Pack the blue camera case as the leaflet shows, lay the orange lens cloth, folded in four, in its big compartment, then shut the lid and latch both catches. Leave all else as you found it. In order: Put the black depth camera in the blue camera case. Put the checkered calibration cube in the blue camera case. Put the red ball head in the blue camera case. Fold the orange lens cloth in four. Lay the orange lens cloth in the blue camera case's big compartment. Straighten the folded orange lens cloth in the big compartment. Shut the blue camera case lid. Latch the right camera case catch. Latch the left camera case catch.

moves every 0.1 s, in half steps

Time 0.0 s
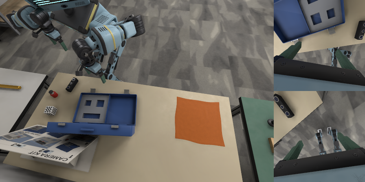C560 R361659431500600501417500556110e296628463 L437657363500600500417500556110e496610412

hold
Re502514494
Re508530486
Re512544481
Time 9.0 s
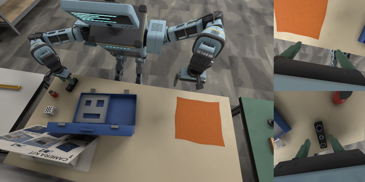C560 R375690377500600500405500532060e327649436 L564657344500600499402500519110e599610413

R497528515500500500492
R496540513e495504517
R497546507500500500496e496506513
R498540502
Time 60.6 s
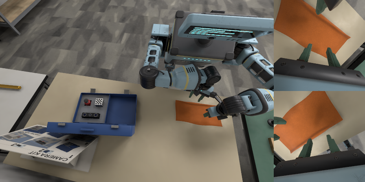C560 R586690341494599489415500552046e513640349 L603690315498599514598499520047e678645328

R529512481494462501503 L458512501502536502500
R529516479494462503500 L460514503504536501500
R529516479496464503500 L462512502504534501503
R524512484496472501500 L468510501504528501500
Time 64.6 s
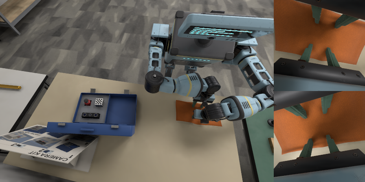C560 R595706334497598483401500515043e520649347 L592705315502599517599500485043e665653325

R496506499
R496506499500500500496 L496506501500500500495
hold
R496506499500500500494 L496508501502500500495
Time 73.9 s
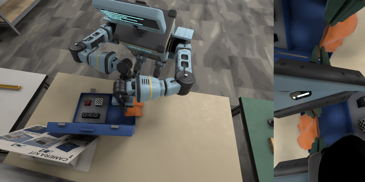C560 R478688342498590456400500506003e411640397 L477688322500600490600500495007e554638338

R445536503 L447536503
R445536503 L445536503
R445536503 L444538502
R445536503 L444538502498500501500e444514517
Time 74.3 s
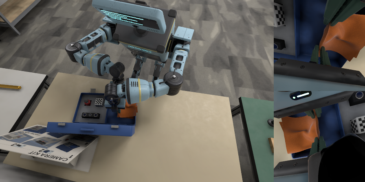C560 R466696343498590456400500506003e401645403 L465696323500600490600500495007e542643340

R447534503 L447536503
R456528503 L455528501
R466522501500500500519 L468522501500500500515
R483512501 L483512501
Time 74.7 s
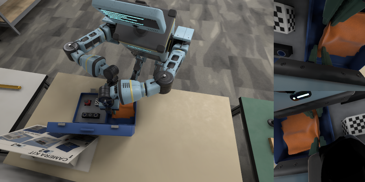C560 R457701343498590457400500506013e395649409 L456701323500600490600499495021e532646344

R494504500
hold
hold
hold
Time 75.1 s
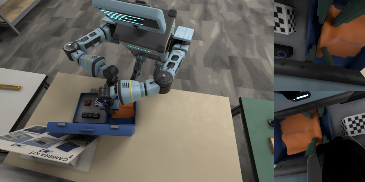C560 R457702343498590457400500506022e394650409 L456702323500599490600500495022e532647345

R500484500 L500484500
R500468500500500500504 L499468498500500500503
R500450504 L499450498
R501438513 L500436500
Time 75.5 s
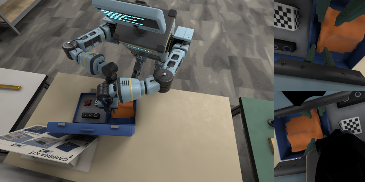C560 R457695344498590456400500506026e394646410 L456695323500599490600500495025e531644345

R501432534 L502420499
R498438553500502500500e493480514 L505418496498496501506e501452508
R489458550498510496500e477472529 L508432492493484505500
R481480536498520490496 L512450486490472508504
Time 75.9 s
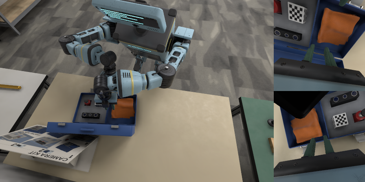C560 R456683352497590456400501509026e391640414 L457679322499599487600501500031e532635346

R480494524500528485500 L515462483489468511500
R480500515499532483500 L516462480488466512505
R479502511497532482500 L516460480488466512500
R476506510497532482495 L516460482489466511505
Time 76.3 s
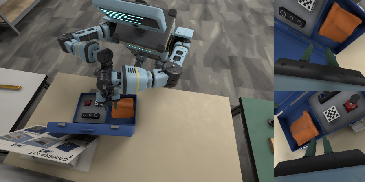C560 R452682357498589455406513530022e387641419 L460670318494597478596511524040e538630345

R473508509499534483500 L516462482489466511500
R474508511499534483500 L518462480488466512505
R474506511498534484500 L518462480488466512500e519474503
R473508509497534482496e483508527 L518460482489466511505e518472506
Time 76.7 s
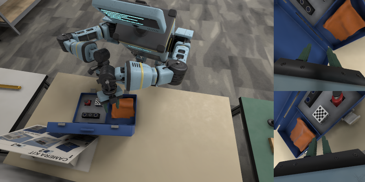C560 R445684359498589454421527555013e383644424 L464661314493594467584524549055e543625345

R473508509497532482500 L520462481489468511500
R473506509498532484497 L520460481488468512505
R475508508499534483500 L522466480487466510500
R475508508499534481500 L523468477489466509500
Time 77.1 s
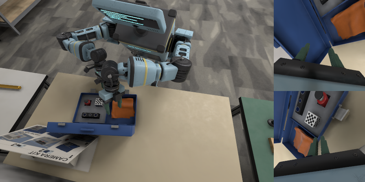C560 R440685361498588453442537572010e379646430 L469653309494590457567535565060e546621346

R474508511497532482500 L523470477488468514500
R474508511498532484500 L524474475487468516500
R473506509498534484500 L528476473488470518500
R473508509498534484497 L530480472489470520500e533490497
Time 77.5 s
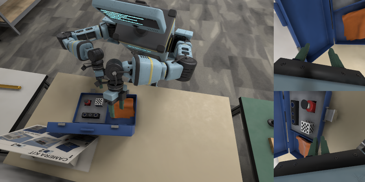C560 R434687363497587451467545583008e376649436 L475647304494585448545549575060e551619345

R473508509497532482500 L530482472490472522500e535492496
R473508509499532481495 L531486470489472520500e531496496
R473508509499534483500 L533486469489470520500e531498496
R473506509498532484500 L531486472489472520500
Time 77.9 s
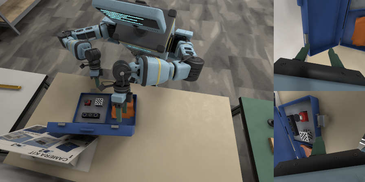C560 R428689365496587451494549587000e374651442 L481644297494580440519560577060e558617344

R480506508496526486500 L527488476490478517500
R485506506498520490500 L519492483494484511500
L510496492498492505500
hold
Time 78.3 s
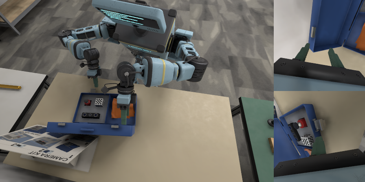C560 R426690366495586450508550586000e373653446 L485642294494577436507564576060e562618344

R498500501
L500500500
R500500500
B498495502
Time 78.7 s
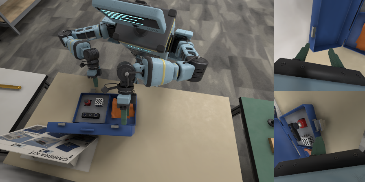C560 R426690366495586450507550586000e373653446 L485642294494577436507564576060e562618344

B494487505
B490479507
B488474508
B488472509
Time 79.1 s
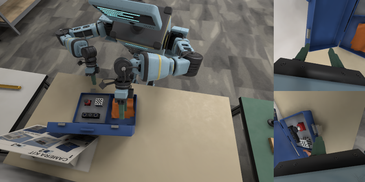C560 R421690372496586450506550586000e367653449 L481642301495577436506564576060e558618351

B489475509
B492482507
B496491503
hold
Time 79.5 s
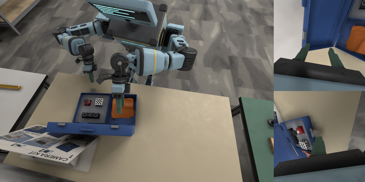C560 R417690376497586450504550586000e361653453 L479642306497577436505564576060e554618358

hold
hold
hold
hold
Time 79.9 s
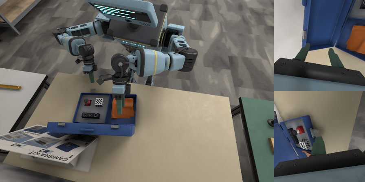C560 R417690376497586450504550586000e362653453 L479642306496577436504564577060e554618358

hold
L493500481
L486500463
L478502446
